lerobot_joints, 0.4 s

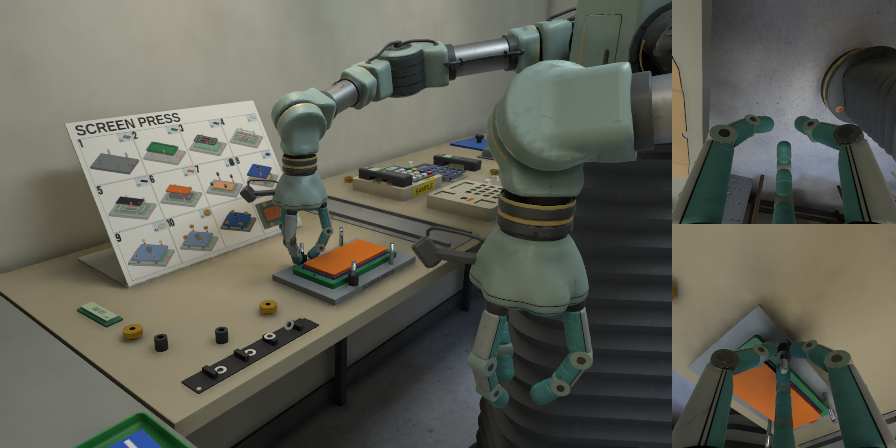R joints 82 0 -101 57 -117 91 -45, 574 29 839, 0 0 -100, -24 -97 0, 19, tips 0 -18 147, 15 8 147, -16 8 146. L joints 48 96 -59 118 -121 94 -82, 304 506 920, -1 1 -100, 20 -98 -1, 28, tips 0 23 147, 19 -11 146, -19 -11 147. Torso joints 374. Base. Camera 430 952 1229, 8 -94 -34, -100 -9 0
{"right_j1.pos": 82.3, "right_j2.pos": 0.1, "right_j3.pos": -101.3, "right_j4.pos": 57.2, "right_j5.pos": -117.2, "right_j6.pos": 90.6, "right_j7.pos": -45.3, "right_grip.pos": 14, "right_thumb_x.pos": 0.0, "right_thumb_y.pos": -18.0, "right_thumb_z.pos": 146.6, "right_index_x.pos": 14.8, "right_index_y.pos": 7.8, "right_index_z.pos": 147.0, "right_middle_x.pos": -16.4, "right_middle_y.pos": 8.5, "right_middle_z.pos": 146.4, "left_j1.pos": 47.7, "left_j2.pos": 95.9, "left_j3.pos": -59.4, "left_j4.pos": 118.4, "left_j5.pos": -120.7, "left_j6.pos": 93.9, "left_j7.pos": -82.4, "left_grip.pos": 20, "left_thumb_x.pos": 0.0, "left_thumb_y.pos": 22.6, "left_thumb_z.pos": 146.8, "left_index_x.pos": 19.1, "left_index_y.pos": -11.2, "left_index_z.pos": 146.5, "left_middle_x.pos": -19.1, "left_middle_y.pos": -11.0, "left_middle_z.pos": 146.7, "t1.pos": 374.2, "forward.pos": 0.0, "left.pos": 0.0, "turn_left.pos": 0.0}

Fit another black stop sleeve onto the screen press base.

{"right_j1.pos": 83.0, "right_j2.pos": 0.4, "right_j3.pos": -101.2, "right_j4.pos": 58.0, "right_j5.pos": -117.1, "right_j6.pos": 91.1, "right_j7.pos": -45.1, "right_grip.pos": 18, "right_thumb_x.pos": 0.0, "right_thumb_y.pos": -19.7, "right_thumb_z.pos": 146.6, "right_index_x.pos": 17.9, "right_index_y.pos": 9.8, "right_index_z.pos": 147.1, "right_middle_x.pos": -17.9, "right_middle_y.pos": 9.5, "right_middle_z.pos": 146.5, "left_j1.pos": 47.7, "left_j2.pos": 95.9, "left_j3.pos": -59.4, "left_j4.pos": 118.4, "left_j5.pos": -120.7, "left_j6.pos": 93.9, "left_j7.pos": -82.4, "left_grip.pos": 20, "left_thumb_x.pos": 0.0, "left_thumb_y.pos": 22.7, "left_thumb_z.pos": 146.2, "left_index_x.pos": 19.3, "left_index_y.pos": -11.5, "left_index_z.pos": 146.6, "left_middle_x.pos": -19.5, "left_middle_y.pos": -11.1, "left_middle_z.pos": 146.8, "t1.pos": 374.2, "forward.pos": 0.0, "left.pos": 0.0, "turn_left.pos": 0.0}
